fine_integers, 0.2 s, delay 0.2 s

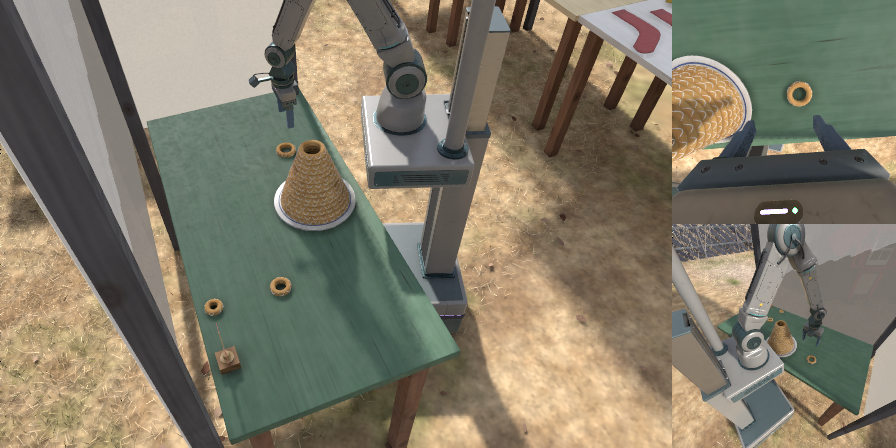R 415 -70 180, -1 1 -100, 34 -94 -1, 83. Base. Camera 293 1309 1207, -2 -66 -75, -100 3 0
41477,-6983,17984,-30867,-5394,84,8260,0,0,0

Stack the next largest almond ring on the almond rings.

42834,-10221,9042,-30886,-5404,-56,8260,-1,4,-1
